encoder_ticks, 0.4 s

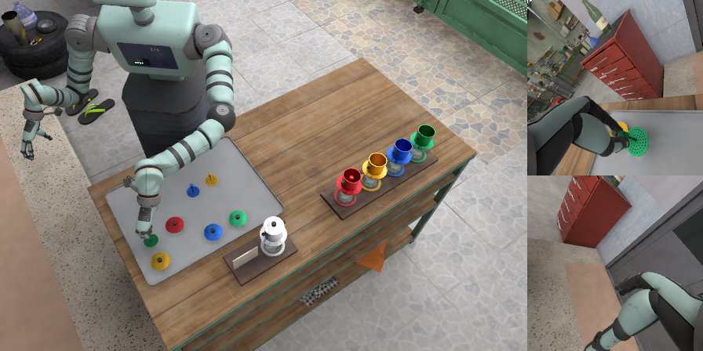R joints 14 22 21 137 64 -132 66, 425 -367 794, 0 0 -100, 94 -33 0, 81, tips 13 -10 103, 18 89 104, 3 90 105. L joints 88 37 -60 60 73 -75 66, 736 129 839, 0 0 -100, -100 2 0, 1, tips 13 -28 105, 13 -48 106, 6 -37 54. Torso joints 148. Base. Camera 1255 534 1961, -57 -6 -82, -11 99 0
2209,2296,2290,3605,2778,547,2798,81,13,-10,103,18,89,104,3,90,105,3049,2464,1365,2736,2881,1192,2795,1,13,-28,105,13,-48,106,6,-37,54,148,0,0,2048

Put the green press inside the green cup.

2209,2296,2290,3604,2778,547,2798,81,13,-10,103,18,89,104,3,90,105,3060,2470,1372,2743,2896,1171,2797,0,13,-41,101,15,-36,102,6,-38,53,148,0,0,2048
